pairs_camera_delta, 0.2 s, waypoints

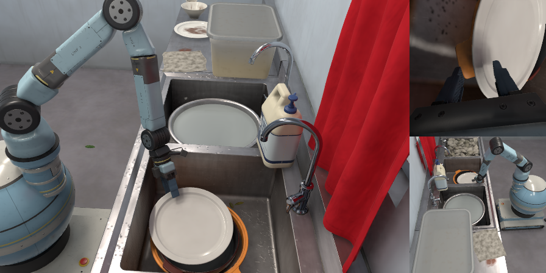R -127 213 1285, 25 94 21, 49 7 -87, 54. Camera 1107, 3 -78 -62

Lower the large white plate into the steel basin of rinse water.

position x=+11 y=+20 z=-7
